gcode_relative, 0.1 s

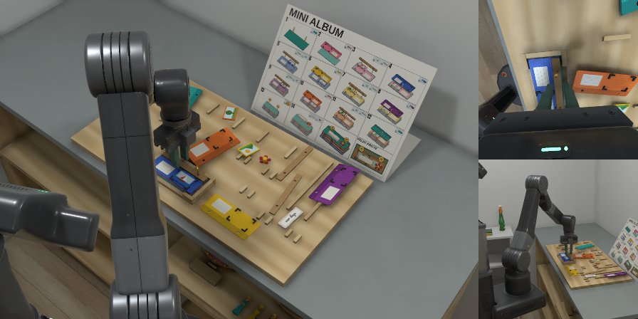R 508 145 60, -2 0 -100, 94 -33 -2, 22. Camera -380 -340 1145, 63 24 -74, 35 -94 0

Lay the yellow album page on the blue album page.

G91 G1 X-6.2 Y-11.9 Z14.5 A0.0 B0.0 C0.0 S62.1
